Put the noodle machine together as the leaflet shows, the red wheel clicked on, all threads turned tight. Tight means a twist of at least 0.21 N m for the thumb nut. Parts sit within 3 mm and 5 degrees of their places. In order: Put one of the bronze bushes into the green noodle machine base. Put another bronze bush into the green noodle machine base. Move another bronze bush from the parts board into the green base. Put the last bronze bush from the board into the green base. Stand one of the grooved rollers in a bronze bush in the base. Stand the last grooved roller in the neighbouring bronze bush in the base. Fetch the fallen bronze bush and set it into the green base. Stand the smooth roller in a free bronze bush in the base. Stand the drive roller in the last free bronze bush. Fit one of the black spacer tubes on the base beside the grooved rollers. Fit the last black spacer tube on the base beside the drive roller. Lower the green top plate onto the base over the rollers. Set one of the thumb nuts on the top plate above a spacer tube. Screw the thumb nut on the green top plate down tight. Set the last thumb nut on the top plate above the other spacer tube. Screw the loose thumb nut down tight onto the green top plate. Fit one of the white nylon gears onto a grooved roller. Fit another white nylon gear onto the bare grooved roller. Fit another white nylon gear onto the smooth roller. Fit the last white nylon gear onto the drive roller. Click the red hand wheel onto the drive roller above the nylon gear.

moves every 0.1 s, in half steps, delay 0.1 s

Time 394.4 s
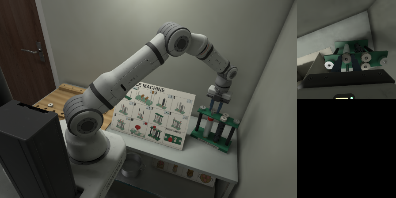C535 R597657459500600500584500445028e525553421

hold
hold
hold
hold
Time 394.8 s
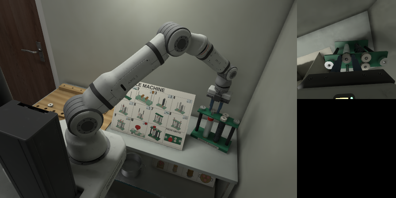C535 R597658459500600500584500445039e525553421

hold
R500482500
R500456500
R491424502
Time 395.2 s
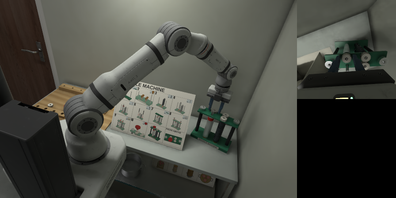C535 R597652459500600500584500445040e524551420

R477400503
R451394509
R423402513
R399428518500498500500
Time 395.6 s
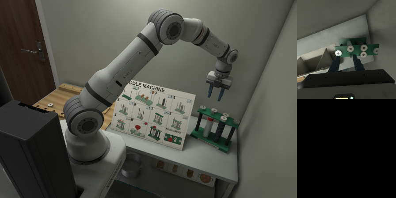C535 R585631461500600501584500445040e513538417

R378460521500498500504
R370484523500498500500
R367496523
R367500523500496503500
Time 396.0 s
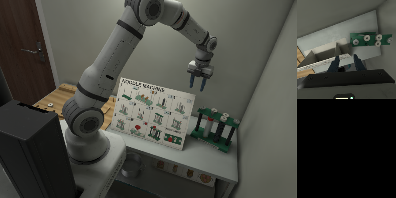C535 R561627465501600501584499446044e495525415

R365500524500496503500
R366500526
R366502526500498500500
R368504525500496500500
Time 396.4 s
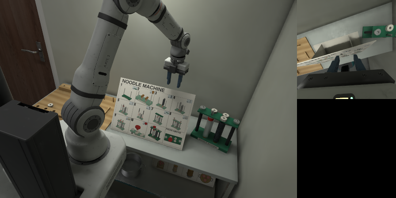C535 R533628471501600500585499448044e479518412

R368506525
R368510525500498503500
R368516525501498502500
R368524525501496502500
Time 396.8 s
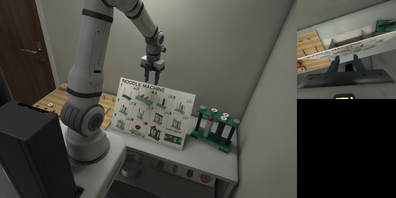C535 R505630476501600500586499450044e468515410

R371530525
R372534527
R371536525500498503500
R371538525501496502500
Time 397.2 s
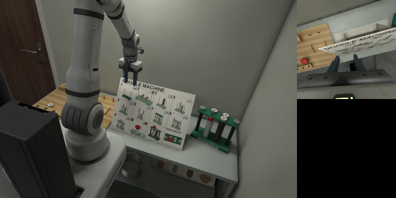C535 R478636481501600500587500451044e460515413

R372542527
R375546527500498500500
R376550526498498501500
R376552526500496503500
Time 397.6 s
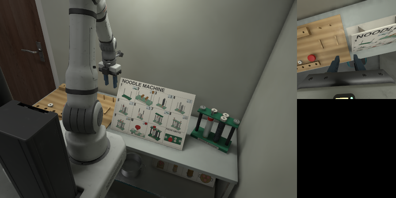C535 R448647486501600500588499453044e451518422

R375554527
R375554527501498502500
R375554527501498502500
R375552524
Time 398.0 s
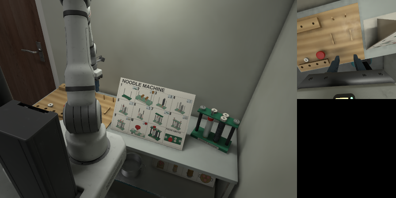C535 R425657490501600500589499454044e439525434

R376554526501498502500
R375554527501496502500
R375554527
R374554525
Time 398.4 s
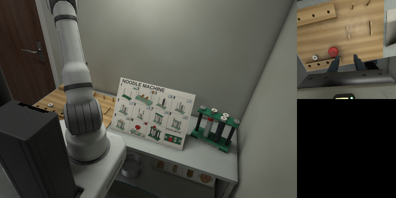C535 R399668495501600500590499456044e424535443

R374554525500498500500
R375556527
R375556527501496502500
R385558524
